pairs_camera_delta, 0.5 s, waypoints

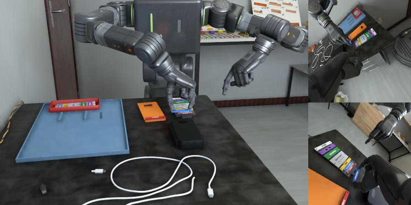R 87 12 1025, 1 94 34, 97 -8 21, 29, tips 15 17 125, 15 77 125, 6 45 63, -10 42 56, -22 42 51. L 300 -41 1075, 12 92 36, 96 -20 18, 0, tips 33 -77 94, 28 -109 121, 6 -41 64, -10 -37 59, -22 -37 55. Base. Camera 1161, -1 -94 -35

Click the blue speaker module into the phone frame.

R: position x=+16 y=-3 z=+44 rotation rx=+0.1 ry=+6.2 rz=+1.9 grip=-14 thumb thumb_x=+1 thumb_y=+19 thumb_z=-3 index index_x=+2 index_y=-18 index_z=-3 middle middle_x=+0 middle_y=+0 middle_z=+0 ring ring_x=+0 ring_y=+0 ring_z=+0 little little_x=+1 little_y=-1 little_z=+1 | L: position x=+0 y=+0 z=+0 thumb thumb_x=+0 thumb_y=+0 thumb_z=+0 index index_x=+0 index_y=+0 index_z=+0 middle middle_x=+0 middle_y=+0 middle_z=+0 ring ring_x=+0 ring_y=+0 ring_z=+1 little little_x=+0 little_y=+0 little_z=+0 | base forward=+0 left=+0 turn_left=+0.0
